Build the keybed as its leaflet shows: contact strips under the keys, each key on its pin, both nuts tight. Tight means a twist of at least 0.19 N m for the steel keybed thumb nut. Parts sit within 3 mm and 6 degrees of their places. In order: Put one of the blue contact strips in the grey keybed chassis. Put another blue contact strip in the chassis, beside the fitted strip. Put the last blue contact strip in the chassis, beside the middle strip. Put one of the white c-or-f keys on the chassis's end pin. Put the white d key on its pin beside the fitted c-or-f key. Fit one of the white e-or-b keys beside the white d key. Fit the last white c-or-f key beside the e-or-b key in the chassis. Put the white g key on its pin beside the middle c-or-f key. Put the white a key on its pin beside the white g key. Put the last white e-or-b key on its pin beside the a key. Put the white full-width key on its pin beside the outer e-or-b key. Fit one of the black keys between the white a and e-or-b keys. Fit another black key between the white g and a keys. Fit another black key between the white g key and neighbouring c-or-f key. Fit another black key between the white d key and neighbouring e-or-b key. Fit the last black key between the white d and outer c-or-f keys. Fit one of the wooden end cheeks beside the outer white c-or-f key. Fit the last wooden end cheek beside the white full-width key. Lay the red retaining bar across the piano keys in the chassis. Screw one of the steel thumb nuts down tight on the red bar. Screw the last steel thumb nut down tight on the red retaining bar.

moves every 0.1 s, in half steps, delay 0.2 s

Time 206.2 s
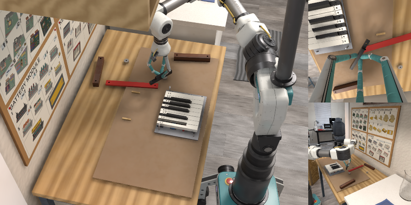C549 R507850586500600501445500583007t500487699i505506698m495506698e565771649

R525498389498550500500e434472455
R525498389498548500500e433466449
R527498389500550500500
R525498389500550500500i497490497m503490497
R525498389500550500500
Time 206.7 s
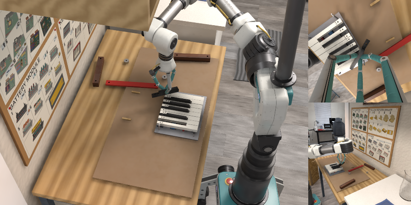C549 R512850562500600501478499598007t500487699i505506698m495506698e550763638

R525500389498548500500
R525504393498546500500e436474423
R520520415498538500500
R515534441500526500500
R509532470i498490498
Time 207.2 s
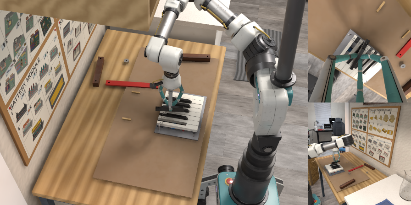C549 R517850539501600501514499599007t500486699i505505697m495505698e534757621

hold
R502504498498502502500
R504498500
Rm502490498
hold
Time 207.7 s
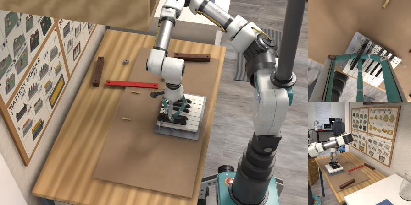C549 R518855534501600500523499597007t500486700i506505698m495505698e531758617

hold
R500500498500500498500
R498502500498502498500
R498504500
R500506498
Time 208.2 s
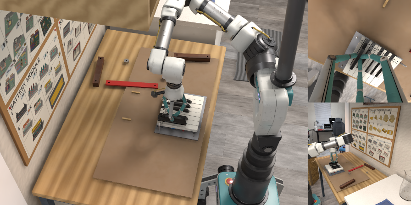C549 R518856534501600500523500597007t500486700i506505698m494505698e531758618

R502506498
R502508496
R502508498
R502506498
hold
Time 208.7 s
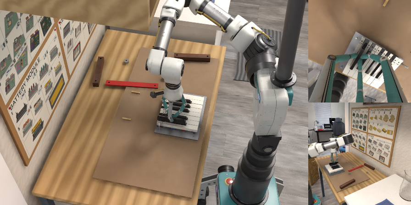C549 R518857534501600499524501597007t500486700i506505698m494505698e531759618

hold
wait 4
R502500500
hold
hold
R504502498502500504500
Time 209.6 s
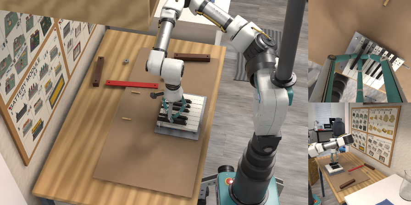C549 R518858534501600499524501597007t500486700i506505698m494505698e531760618

R506506498502500506500t500514495i499491498
R504508498502500506500
R502508498
R502506498
R500508498
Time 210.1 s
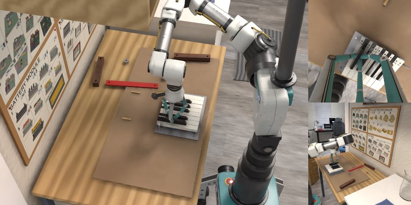C549 R519859534498600500524500597007t500486699i505505698m494505698e530759617

R500506498
R500508500t500511497i500494499m502493498
Rt500504499i500498499m501498499
Rt500499500i500500499m499500500
Rt500498500i501500500m498500500
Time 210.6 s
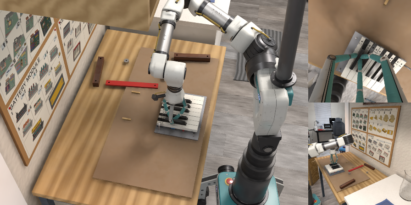C549 R518861534498600500524500597007t500486699i506505698m494505698e530760617

Rt500498500i502500500m497500500
Rt500497500i503500500m497500500
Rt500495500i504501500m496501500
Ri504501500m496501500
Rt500495501i502501500m498501500
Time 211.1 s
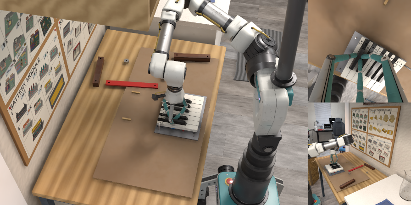C549 R518861534498600500524500597014t500483699i509507697m491507698e530760617

hold
Rt500496501i499500500
hold
Rt500496501
hold
R502496498
R496478500500504502500t500497502
R488458509500508502500t500494502i506503501m494503501
R467452532500520502500t500492500i512506501m489506501e534486532
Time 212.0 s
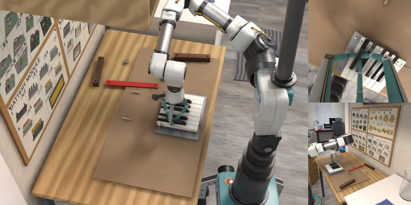C549 R518861534498600500524500597019t500478699i510507697m489508698e530760618

R447462555500532500500t500492499i515507502m486507501e542492546
R425478572500542500500t500496499
R420490580500544502500
R418496582500546502500i502501500
R418498582500546502500
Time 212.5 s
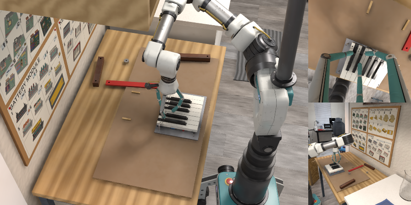C549 R508854544498600500542501591047t500469700i525515699m474515699e538759626

R418498582500548502500
R416498582500548504500
R418498580500548504500e517512519
R418498580500546504500e511508512
R418498580500546502500e506506508
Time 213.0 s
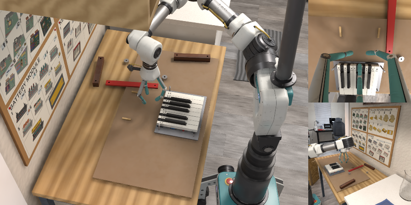C549 R490853562497600500571502570049t500469700i526515699m474515699e543763633

R416496580500546502500
R416496582500548504500
R418498582500548504500
R418498582500548504500
R418498580500546504500
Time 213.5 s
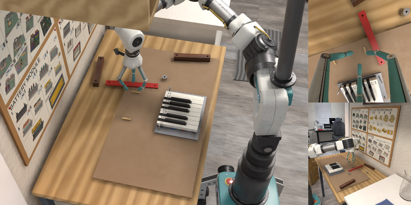C549 R471853579496600501591503542049t500469700i526515699m474515699e543764633

R418496580500546504500
R418498580498546504500
R416496582498544504500
R414498586498538504500
R410498588500526504500
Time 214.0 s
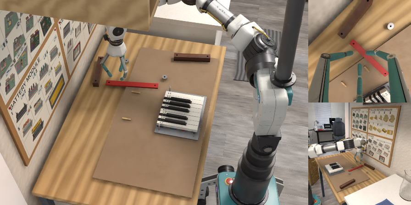C549 R453853597495600501600505508049t500469700i526515699m474515699e538768630

R414504584
R433518565502504502500
R458530540
R481528519
hold
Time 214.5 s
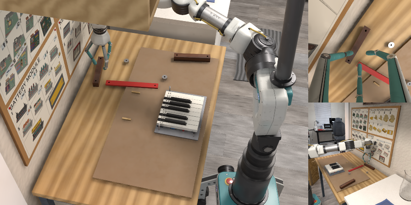C549 R435856615495600501600506493049t500469700i526515699m474515699e528775620

hold
hold
hold
hold
hold
